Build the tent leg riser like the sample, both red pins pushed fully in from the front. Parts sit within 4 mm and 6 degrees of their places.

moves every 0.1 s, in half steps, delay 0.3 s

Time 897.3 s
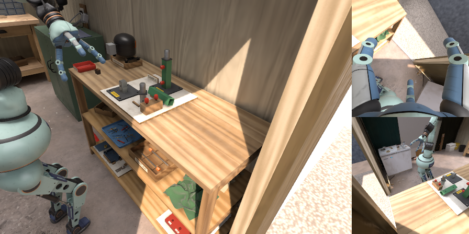C535 R425568423558568455451485414142t500418647i571541647m429541647e305504463

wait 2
B500497500
B499495500
B499492500
B499489500
B499487500
B498485500
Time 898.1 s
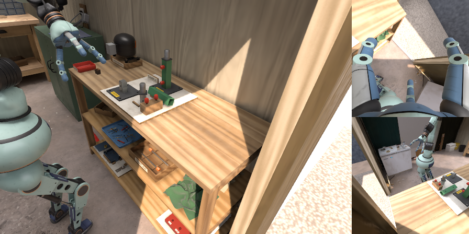C535 R426568423558568455451485414142t500418647i571541647m429541647e306504463

B498483500
B497480500
B497478500
B497475500
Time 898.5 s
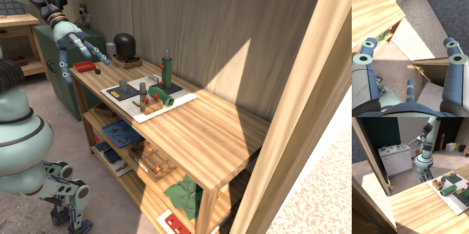C535 R431568419558568455451485414142t500418647i571541647m429541647e310504459

B497473500
B497472500
B497471500
B496469500
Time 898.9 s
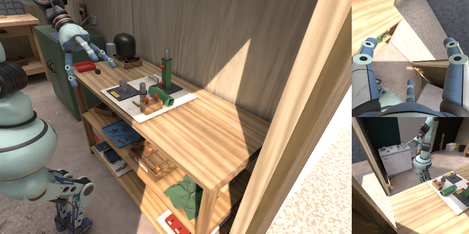C535 R438568412558568455451485414142t500418647i571541647m429541647e318504453

B496466500
B496465499
B496464499
B496464500
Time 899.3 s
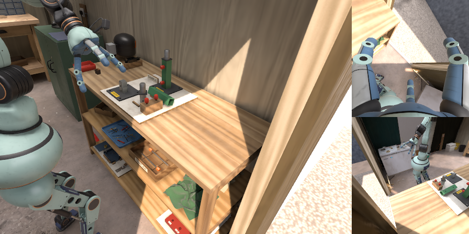C535 R448568404558568455451485414142t500418647i571541647m429541647e328504445

B495463500
B495462500
B495460500
B496460500
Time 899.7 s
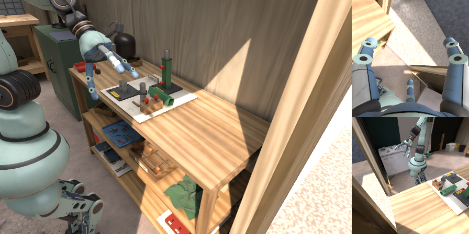C535 R461568394558568455451485414142t500418647i571541647m429541647e340504435

B496460500
B495460500
B495460500
B495460500
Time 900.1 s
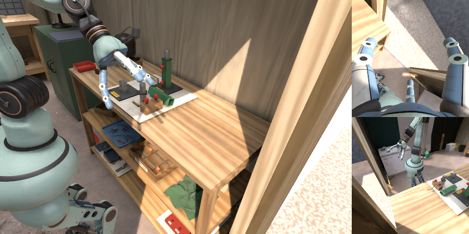C535 R474568382558568455451485414142t500418647i571541647m429541647e353504424

B495461500
B495461500
B496462500
B496462500
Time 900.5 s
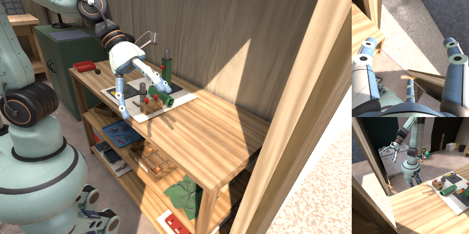C535 R488568371558568455451485414142t500418647i571541647m429541647e367504413

B496463499
B496465499
B496466500
B496467500
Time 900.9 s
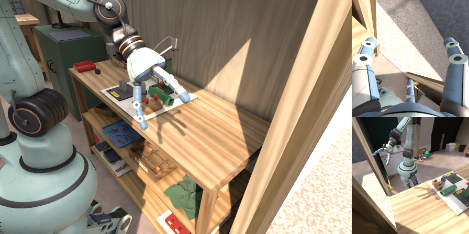C535 R501568361558568455451485414142t500418647i571541647m429541647e380504402

B496469500
B496472500
B497473500
B497475500
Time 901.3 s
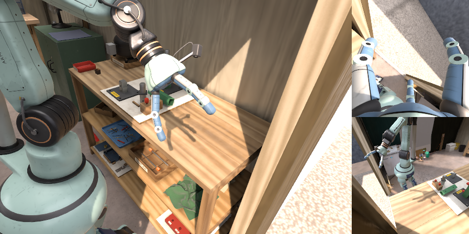C535 R512568351558568455451485414142t500418647i571541647m429541647e391504392

B497477500
B498479500
B498481500
B498483500
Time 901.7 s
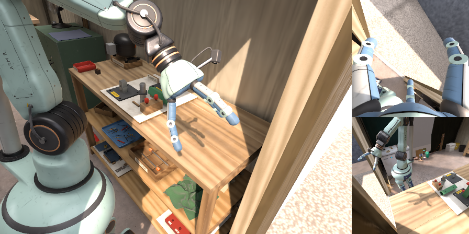C535 R521568343558568455451485414142t500418647i571541647m429541647e400504384

B498486500
B499489500
B499491500
B499493500
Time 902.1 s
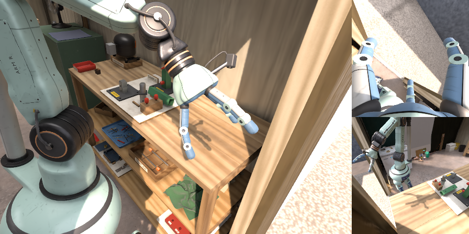C535 R527568338558568455451485414142t500418647i571541647m429541647e407504379

hold
hold
hold
hold
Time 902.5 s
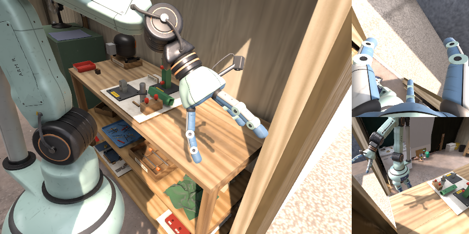C535 R530568336558568455451485414142t500418647i571541647m429541647e410504376

hold
hold
hold
R502498506498498500500t500501500i499500500m501500500
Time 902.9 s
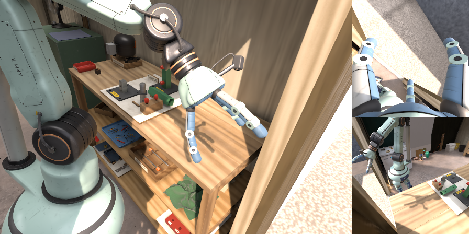C535 R529568336558568455451485414142t500418647i571541647m429541647e410504376

R510488528494484504500t500512500i490494500m510494500
R520476552486468508500
R524466576480454512500t500511499i491495499m509495499
R524468588478444514500t500507499i491495499m509495499
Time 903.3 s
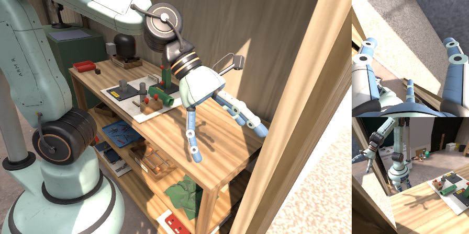C535 R530568337559568455453484413142t500419647i570541647m430541647e410504376

R512482590478436514500t500506500i490495500m510495500
R496500586480430512500t500505500i490494500m510494500
R482514582482428510500t500506500i489494500m511494500
R476520578482430508500t500507500i490494500m510494500
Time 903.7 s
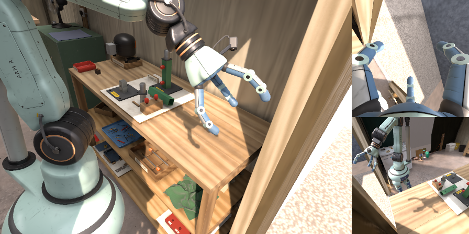C535 R535561354566567468488467406116t500433646i557533646m443533646e409504372

R474524580480428504500t500508500i491495500m504497500
R474526582478430500500t500508500i496497500m504497500
R476526582476430498500t500508500i497498500m504498500
R476528584474430496500t500508500
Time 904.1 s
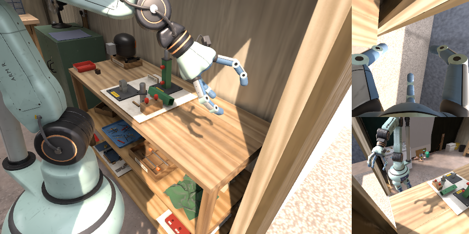C535 R531564373572569494538454420093t500441646i545526647m455526647e402505369

R478528584474432494500t500504500i489494499m510494499
R478530586474430494500t500504500i499500500m501499500
R478532586474430494500t500509499i490494498m510494498
R478530586474432492500t500502500i505503500m496502500
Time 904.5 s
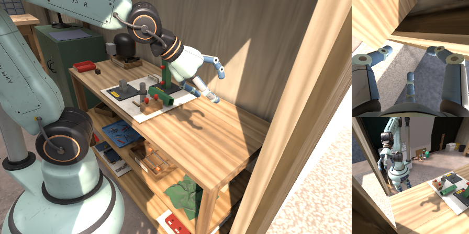C535 R526570391570569517569440458080t500451647i541524647m459524647e399506365

R478532588474430490500t500499500
R480532588476430490500
R480534590478430490500
R480534588478430488500
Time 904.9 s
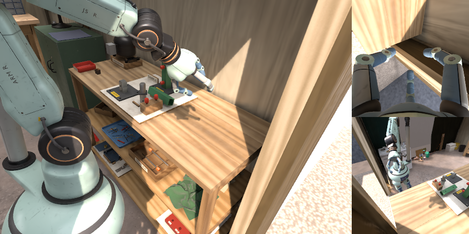C535 R521576410561571536573433510069t500456646i536521646m464521646e405504361

R480536588480430488500
R482534584482434488500
R488522552490458492500
R496508518
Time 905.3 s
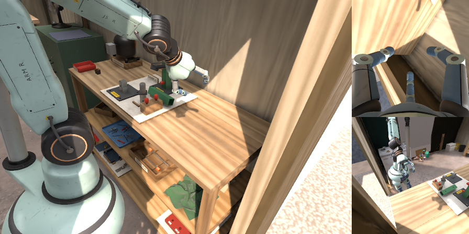C535 R517583429544574551550433555078t500453646i541524646m459523646e417502362

hold
hold
R492516538494470494500
R484534576486440488500
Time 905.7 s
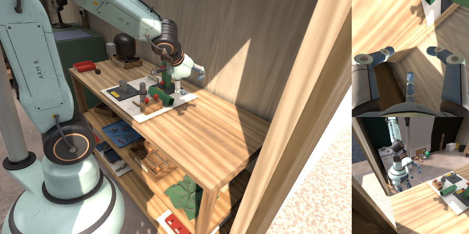C535 R514587439534576555531435570078t500453646i541524646m459523646e426501365

R482542590486430486500
R482540588490430488500
R480540586492428488500
R478542586494426486500
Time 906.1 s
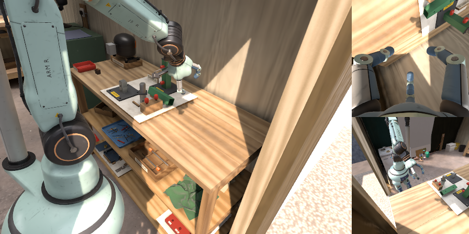C535 R512592449522578558506439579078t500453646i541524646m459523646e433501369

R478544586498428488500
R478546586500426488500
R480548584502426490500
R478546580504428490500
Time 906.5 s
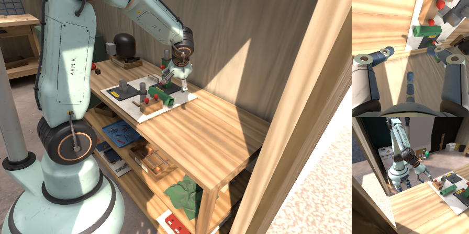C535 R507601468498581559458446573078t500453646i541524646m459523646e449504382

R478546578504428490500
R476548576504428490500
R476550576506428492500
R474548574506430492500
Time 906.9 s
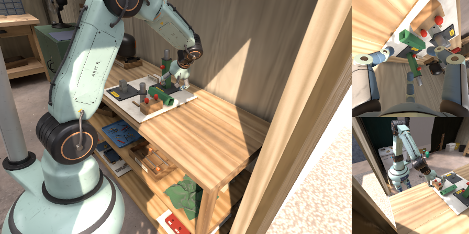C535 R501611486474582551422451539078t500453646i541524646m459523646e464514399

R472550572504428490500
R472550570504428488500
R470550568502432486500
R470548564502436484500
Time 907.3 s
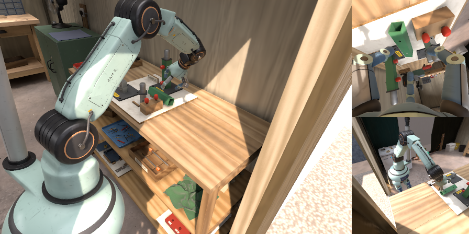C535 R495621502456583533411456490078t500453646i541524646m459523646e474530417

R476540552502448486500
R482530538502462490500
R492514520502480494500
R498504506
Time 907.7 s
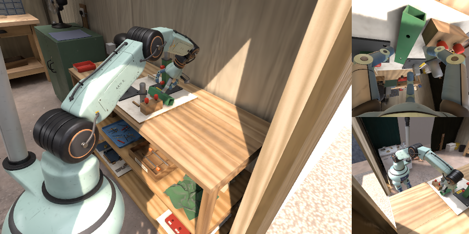C535 R489632515454588509423465446078t500453646i541524646m459523646e476554435

R500498502500500500500
hold
hold
R492528494
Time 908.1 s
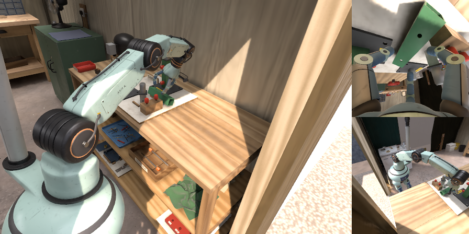C535 R488635518456590504430468436078t500453646i541524646m459523646e474565441

R486554488502500500500t500505500i496497500m504498500
R488554490
R492540494t500505500m504498500
R496522498t500505500i496498500m504498500
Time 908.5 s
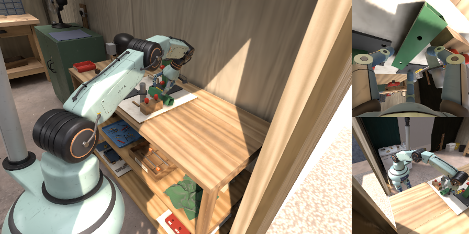C535 R486640518456590504430468437078t500453646i541524646m459523646e474565441

Rt500505500i496498500m504498500
Rt500505500i496498500m504498500
Rt500505500i496498500m504498500
Rt500505500i496498500m504498500
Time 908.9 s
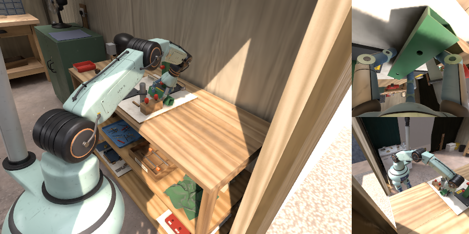C535 R485647517456590504430468436067t500459646i537521646m464521646e474565441

Rt500501500i496498500m504498500
Rt500499500i496497500m504498500
Ri496497500m499500500
Ri496497500
Ri496497500
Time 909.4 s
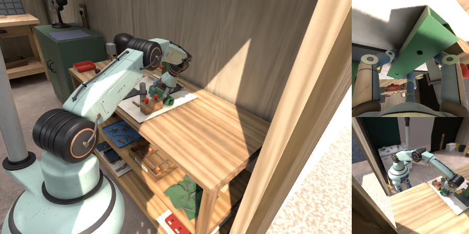C535 R485647517456590504430469436057t500464647i532519646m469519646e474565441

Ri496497500
Ri496497500
Ri495496500
hold
Ri495496499
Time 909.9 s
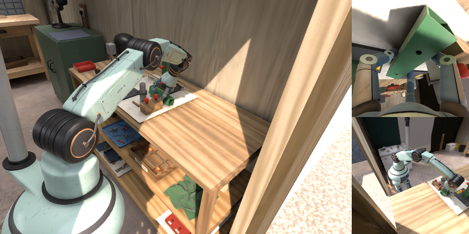C535 R485647517456590504430469436056t500462647i527517647m468519646e474565441

Rt500501500i494496499
Ri495496499
Ri495495499
R500498500i495495499
R500494500t500505499i496495498m504498499
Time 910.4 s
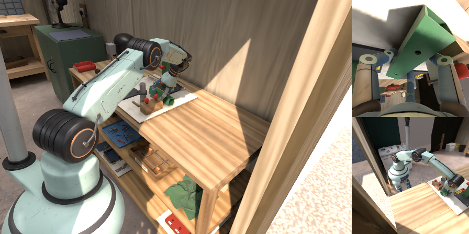C535 R485647517456590504430469436054t500461647i524515647m468519646e474565441

R500482500t500512497i489492495m512493497
R500468500t500519494i483488490m519489493
R500462498t500521493i483488490m518490493
R500462498t500522493i487487492m511491495
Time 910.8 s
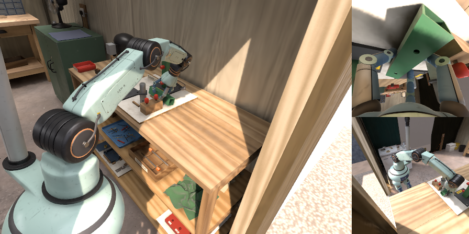C535 R485646517456590504430468436050t500460647i520513647m469518646e474564441

R500472500t500522494i492485494m503492499
R502484500t500520494i495484494m500492499
R502492500i495483494m499491499
Ri496482494
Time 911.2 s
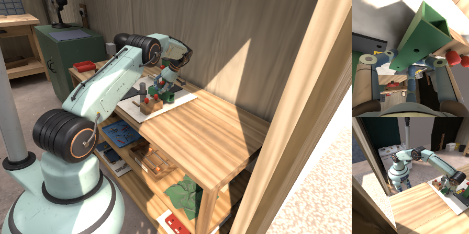C535 R485639517456590504430468436034t500462647i510513643m484513642e473561440

R500498500502500500500
R504504500508506500500t500521494i497481495m498491499
R510508500514510500500
R512510500516510500500i498481494m497491499
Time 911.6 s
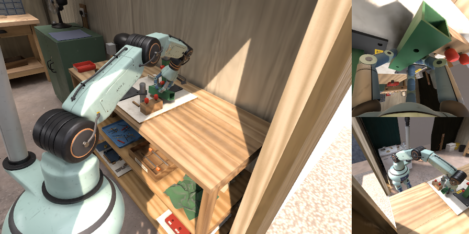C535 R485638517456590504430468436034t500461647i510513644m484512643e473561440

R512510502514508500500
R508510502508506500500i499481494m496491499
R502508500
R500510498502500500500t500523493i499482494m495490499
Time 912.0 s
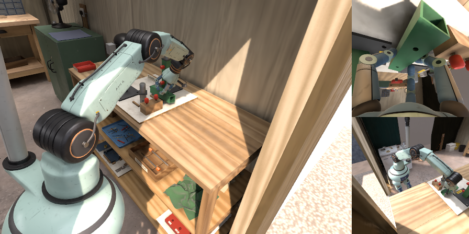C535 R487641517456589515426474438034t500460647i511511645m484512643e474556437

R500512500t500518495i496490496m499497500
R500508500t500506499i499496499
Rt500499500i501500500m500500499
Rt500496500i502500500m498501500
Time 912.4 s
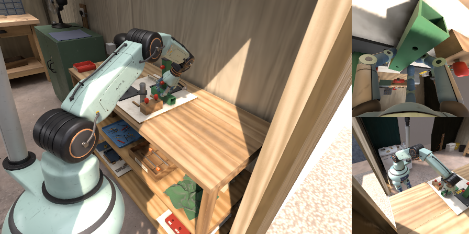C535 R487643518456588518425476439036t500460647i512510645m482511643e474556437

Rt500494500i504501500m496502500
Rt500485499i527512500m481510503
Rt500490499i532514499m481510503
Rt500497499i527511499m483508502
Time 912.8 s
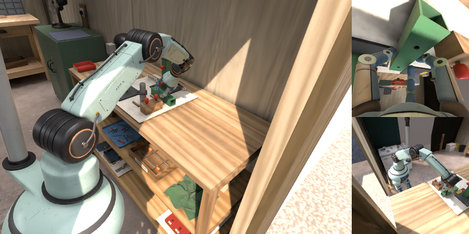C535 R487644518456588519425476438040t500458647i514514646m482513643e475556437

Rt500506500i510503500m491504501
Ri500499501m495502501
hold
hold
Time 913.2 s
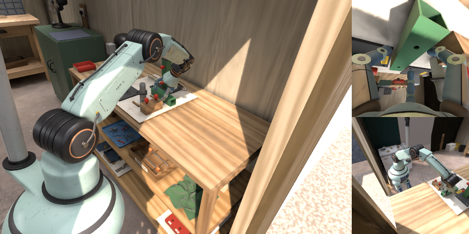C535 R487644518456588519425476438080t500448646i543525645m463522646e475556437

hold
hold
R498502500500498492500
R498506502500498482500
R496508502500496474500
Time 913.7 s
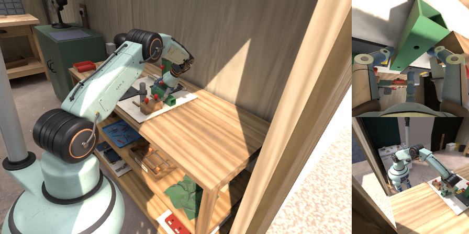C535 R487644518456588519425476438078t500453647i541524647m460524647e475556437

R496510502500496470500
R496508504502496470500
R498508504502496474500t500505500i496497500m504497500
R498512502500496482500
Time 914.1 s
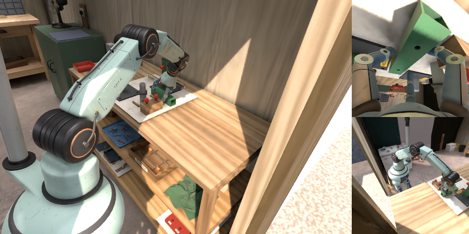C535 R487645518469593518424487437078t500453647i541524647m460524647e471553437

R500514502500498490500t500505500i496498500m504497500
R502510502t500505500i496498500m505497500
Rt500505500i495498500m505497500
Rt500505500i496498500m505497500
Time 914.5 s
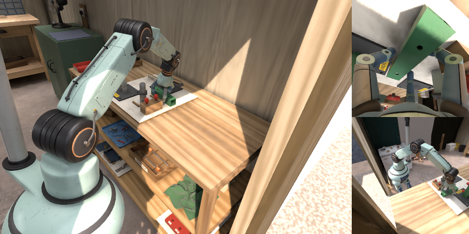C535 R487648519484597518424500435070t500457647i538522647m463521647e466548437

Rt500505500i496497500m505497500
Rt500505500i496497500m500500499
Rt500505500i496497500
Rt500500499i495497500
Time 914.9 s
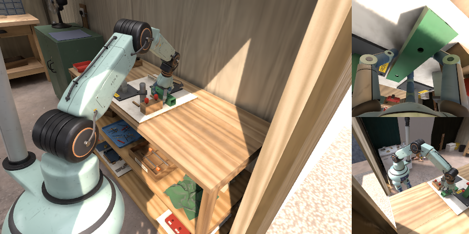C535 R487649519485597518424500435060t500463647i534520647m467519647e466549437

Rm499500500
Ri495496499
Ri495496499
Rt500499500
hold
Rt500505499i493494497m507496498
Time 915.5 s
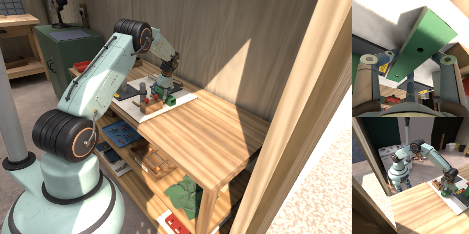C535 R487649519485597518424500435057t500463646i529518647m467520646e466549437

Rt500512497i486490494m515491495
Rt500518495i480487491m521488493
Ri484487493m515490495
Rt500520494i488486494m510489496
Ri493486496m504489498
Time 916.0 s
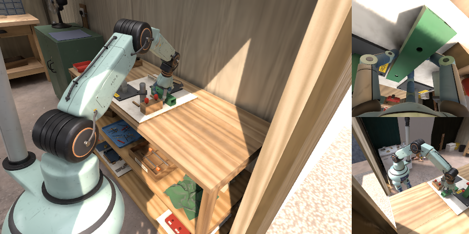C535 R487649519485597518424500435047t500464646i522516645m474517644e466549437

Rt500519494i494485495m503488497
Ri495484495m503487497
hold
Ri496483495m502487497
hold
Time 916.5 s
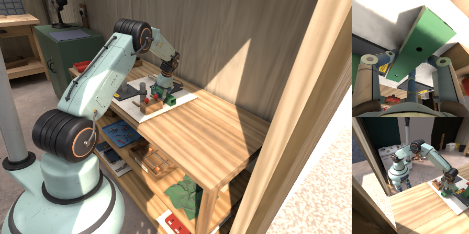C535 R487649519485597518424500435040t500465646i516516644m480516644e466548437

R500498500
R500492500i497483496m501487498
R500480500
R500466502i498483496m500487498
R500458500
R500456498i499483495m499487497
R502472498
